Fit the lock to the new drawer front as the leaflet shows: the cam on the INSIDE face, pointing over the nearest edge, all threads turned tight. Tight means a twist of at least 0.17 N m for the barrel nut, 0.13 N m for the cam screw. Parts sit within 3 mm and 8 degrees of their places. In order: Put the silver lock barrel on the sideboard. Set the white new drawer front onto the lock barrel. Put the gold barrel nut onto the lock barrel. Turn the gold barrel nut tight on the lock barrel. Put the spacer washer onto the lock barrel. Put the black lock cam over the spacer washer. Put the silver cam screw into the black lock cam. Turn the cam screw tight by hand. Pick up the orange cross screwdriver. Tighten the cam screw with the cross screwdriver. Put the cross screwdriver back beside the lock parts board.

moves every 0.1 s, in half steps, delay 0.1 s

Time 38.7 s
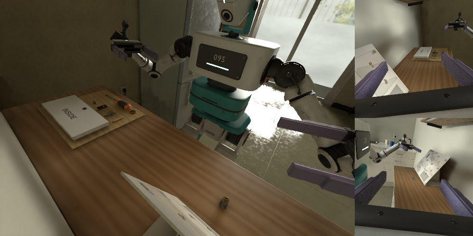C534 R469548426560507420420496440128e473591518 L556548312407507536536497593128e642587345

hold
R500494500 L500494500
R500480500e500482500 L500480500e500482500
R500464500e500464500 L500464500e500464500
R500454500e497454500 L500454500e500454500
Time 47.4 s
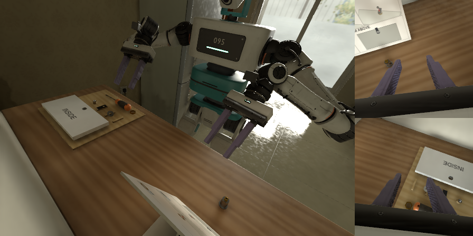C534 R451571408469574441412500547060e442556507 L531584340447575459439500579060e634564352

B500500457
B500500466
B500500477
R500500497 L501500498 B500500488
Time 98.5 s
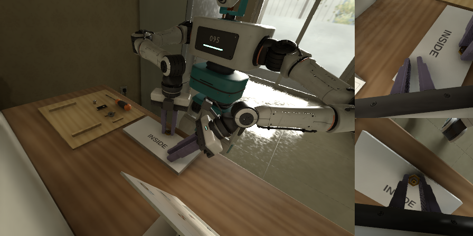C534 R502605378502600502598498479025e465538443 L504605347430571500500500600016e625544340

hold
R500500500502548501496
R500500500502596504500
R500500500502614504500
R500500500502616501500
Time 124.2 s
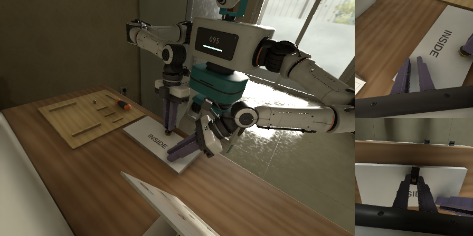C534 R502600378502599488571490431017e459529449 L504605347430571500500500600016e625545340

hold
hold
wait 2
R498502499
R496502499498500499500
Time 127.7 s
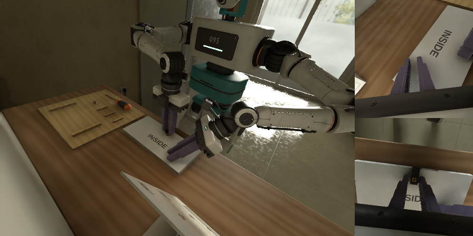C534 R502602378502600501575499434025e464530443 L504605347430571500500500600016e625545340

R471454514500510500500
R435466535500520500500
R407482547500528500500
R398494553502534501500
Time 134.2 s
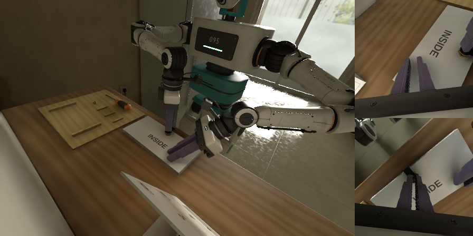C534 R502600377501600501503501400008e465529442 L504605347430571500500500600016e625545340

hold
R498504499
R500508500
R500510500
R500508500
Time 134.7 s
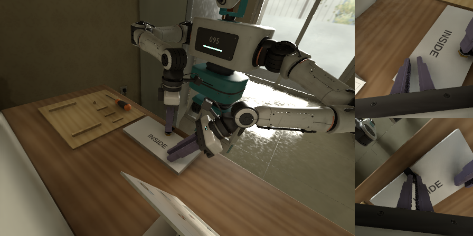C534 R502601378501600501504501400008e465530442 L504605347430571500500500600016e625545340

R498506499
R498506499
R498508499
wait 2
R498504499502548501500e502492497
R498502499503596502500
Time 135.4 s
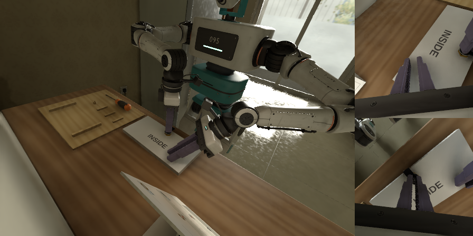C534 R502601378501600501504501400008e465530442 L504605347430571500500500600016e625545340

R498502499503614502500
R498502499503616502500
R498502499502616504500
R498502499502614504500
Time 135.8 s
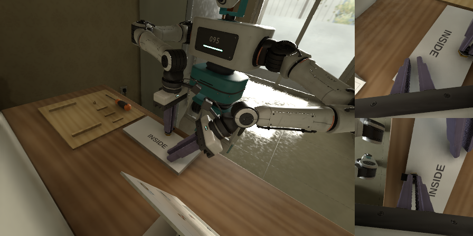C534 R502601378501600503424503435008e466529442 L504605347430571500500500600016e625545340

R498502499501614503500
R500502500502616501500
R500502500502616501500
R500502500503614502500
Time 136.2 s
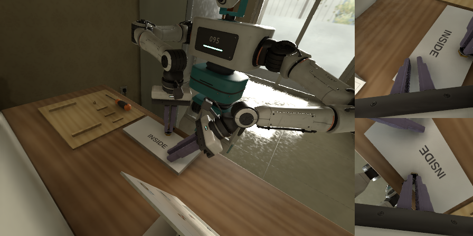C534 R502601378502600503401501516008e465528442 L504605347430571500500500600016e625545340

R500502500503614502500
R500502500503614502500
R500502500502614504500
R500502500502616504500
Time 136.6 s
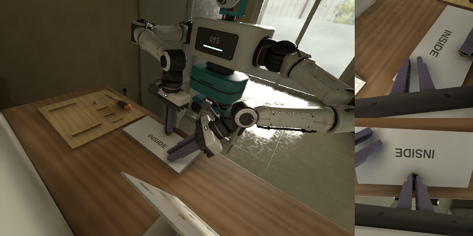C534 R502601378502600503447499585008e465527442 L504605347430571500500500600016e625545340

R501502498502616501500
R501502498502614501500
R501502498503614502500
R501502498503608502509
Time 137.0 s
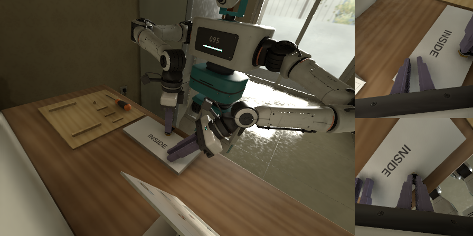C534 R502601378502600502531497595008e465527442 L504605347430571500500500600016e625545340

R499502497502568501500
hold
hold
R500500500
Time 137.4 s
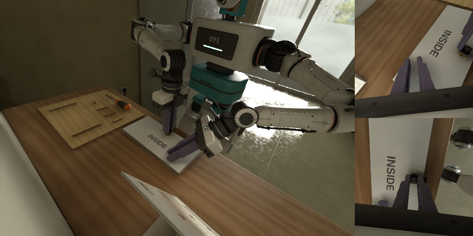C534 R502602377502600502566497575017e465526442 L504605347430571500500500600016e625545340

hold
hold
hold
R498500499498454499500
R498500499498408499500
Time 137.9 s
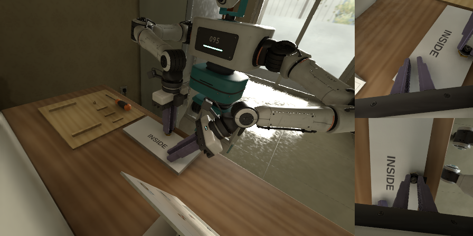C534 R502601378502600502563497578017e465526442 L504605347430571500500500600016e625545340

R500500500498390499500
R501500498498390499500
R500500500497390498500
R498502499498388496500
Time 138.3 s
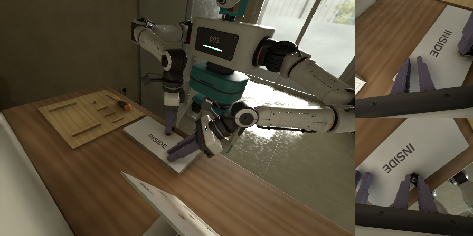C534 R502601378502600502486498599017e465527442 L504605347430571500500500600016e625545340

R498502499499388497500
R501500498498388499500
R501500498497388498500
R498500499498390496500
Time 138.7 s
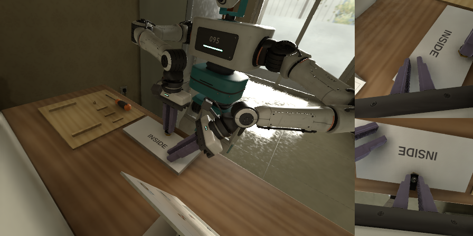C534 R502601378501600502417500555017e465528442 L504605347430571500500500600016e625545340

R498502499498390496500
R498502499498388499500
R500502500498388499500
R500500500497390498500
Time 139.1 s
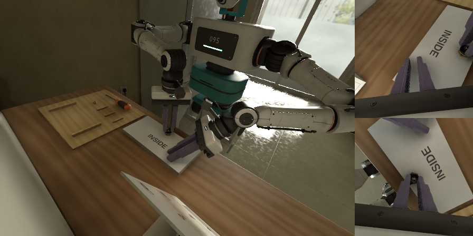C534 R502601378501600502403502475017e465529442 L504605347430571500500500600016e625545340

R498500499498390496500
R498502499499388497500
R501502498498388499500
R501500498497388498500
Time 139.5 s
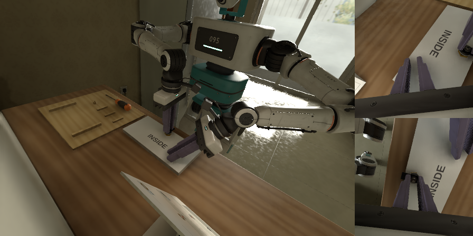C534 R502601378502600502454503411017e465529442 L504605347430571500500500600016e625545340

R500500500499390497500
R498502499499390497500
R501502498499388497500
R498500499497388498500
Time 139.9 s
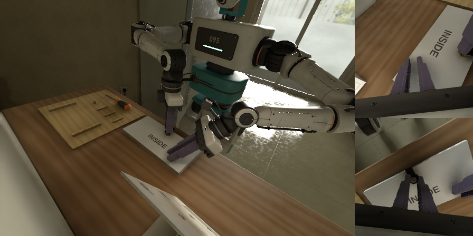C534 R502601378502600502535501406017e465530442 L504605347430571500500500600016e625545340

R500500500497388498500
R498500499498390499500
R499500497498390499500
R501500498498396499491
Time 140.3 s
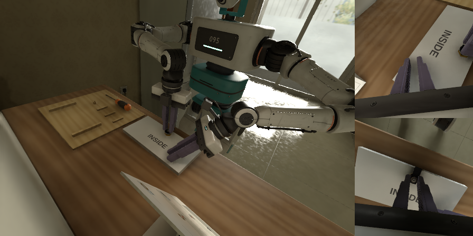C534 R502601378502600502593499463017e465530442 L504605347430571500500500600016e625545340

R500502500498434499500
hold
hold
R498502499502500501500
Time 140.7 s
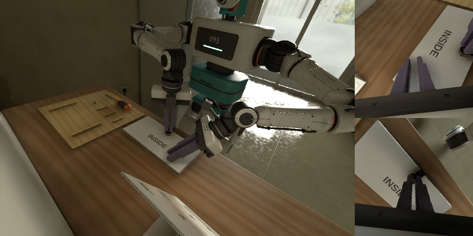C534 R502601378502600501600498502008e465530442 L504605347430571500500500600016e625545340

R498502499502500501497
hold
hold
R498502499500546500500
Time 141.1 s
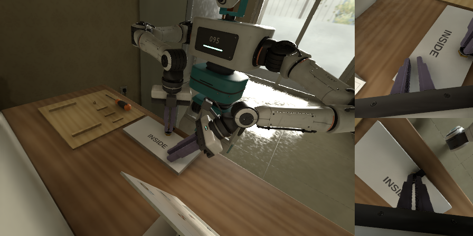C534 R502601378501600502600499502007e465530442 L504605347430571500500500600016e625545340

R498502499502594501500
R498502499503612502500
R498502499503612502500
R498502499502610501500
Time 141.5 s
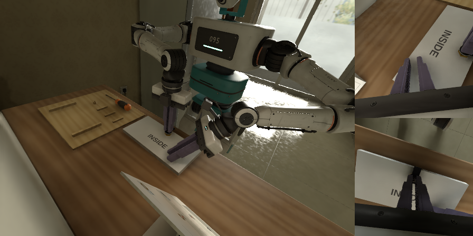C534 R502601378502600502574500432007e465530442 L504605347430571500500500600016e625545340

R498502499501612503500
R498502499502612504500
R498502499503612502500
R498502499502612501500
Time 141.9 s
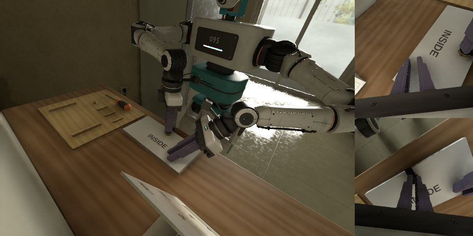C534 R502601378502600502499502400007e465530442 L504605347430571500500500600016e625545340

R498502499501612503500
R499502497501610503500
R499502497502610501500
R499502497502612501500
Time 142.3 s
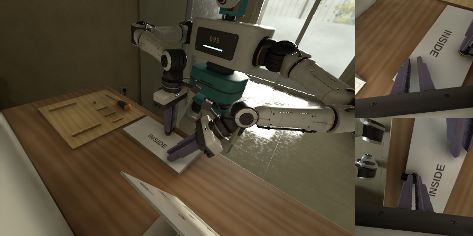C534 R502601378502600502425503434007e465530442 L504605347430571500500500600016e625545340

R498502499503612502500
R498502499502612504500e500490500
R498502499502612504500
R499502497501610503500
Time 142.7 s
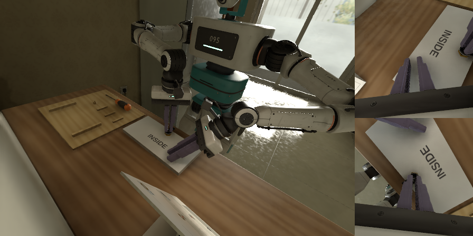C534 R502601378502600502401502512007e465528442 L504605347430571500500500600016e625544340

R499502497502610501500
R498502499502612501500
R498502499502612504500
R498502499502612504500
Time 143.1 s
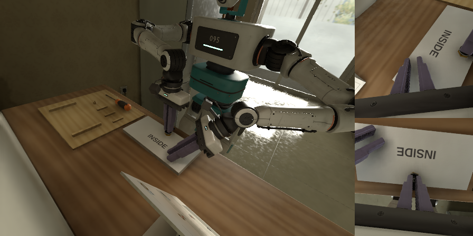C534 R502601378502600502434500576007e465528442 L504605347430571500500500600016e625544340

R498502499503612502500
R498502499502612501500
R498502499503612502500
R498502499503612502500
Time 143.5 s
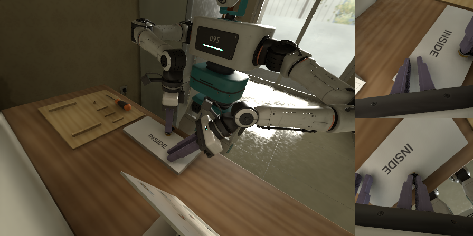C534 R502601378502600502513498599007e465527442 L504605347430571500500500600016e625544340

R498502499502604504510
R498502499501564503500
R498500499500522500500
hold
